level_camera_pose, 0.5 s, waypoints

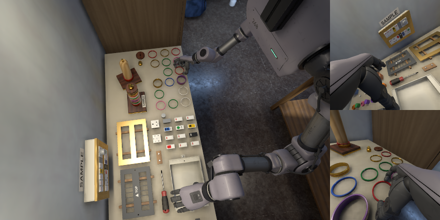R 94 1060 686, -33 88 -34, -65 5 76, 35, tips 16 12 113, 24 81 115, 5 43 74, -11 40 66, -27 37 59. L 86 804 -31, 0 100 0, 95 0 30, 96, tips 15 12 123, 26 -105 124, 5 -106 125, -16 -106 122, -40 -102 103. Base. Camera 1062, 0 93 36, 100 0 0
R523765421467588466435505576035t500500500i500500500m500500500r500500500l500500500 L521701242500600500595500530096t500500500i500500500m500500500r500500500l500500500 B500500500

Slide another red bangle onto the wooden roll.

R521757421468588466434505575016t500505500i500495499m500500498r500500498l500500498
